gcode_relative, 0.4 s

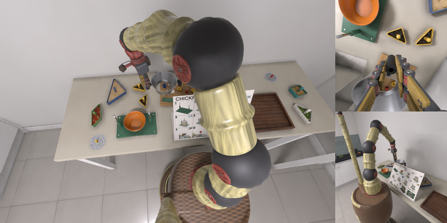R 553 280 230, 3 -9 -100, 90 43 -1, 20. Camera 42 192 868, 46 -3 -89, -5 -100 0

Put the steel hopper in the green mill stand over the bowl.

G91 G1 X-57.8 Y74.6 Z11.4 A-0.1 B-0.1 C-1.1 S0.2
